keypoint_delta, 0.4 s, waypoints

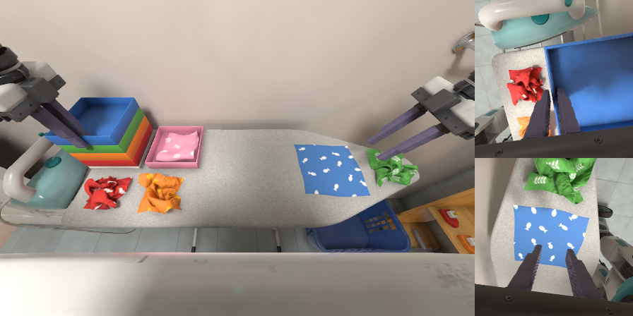R 382 334 267, -34 94 0, 0 0 -100, 45. L -406 312 277, 0 100 -1, 0 1 100, 14. Base. Head 0 55. Camera 1343, 0 82 57, 100 0 0

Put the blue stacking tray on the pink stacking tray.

R500500500 L500497500500501486500501514 B500500500 E500500
